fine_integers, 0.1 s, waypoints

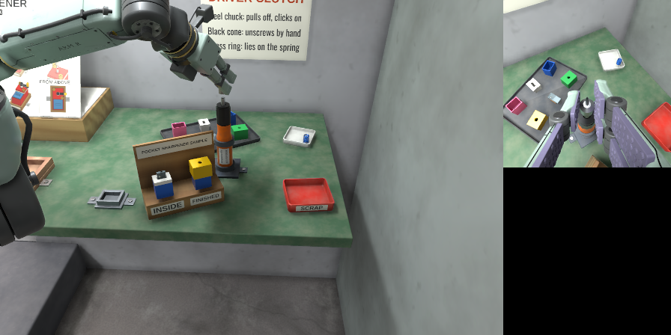R 720 50 986, 72 1 -69, 1 -100 0, 16. Base. Camera 131 -399 1290, 69 44 -58, 54 -84 1
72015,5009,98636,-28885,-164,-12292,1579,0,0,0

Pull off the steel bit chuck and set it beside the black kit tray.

71780,5366,99288,-28902,-2,-12123,0,-74,-1,-4
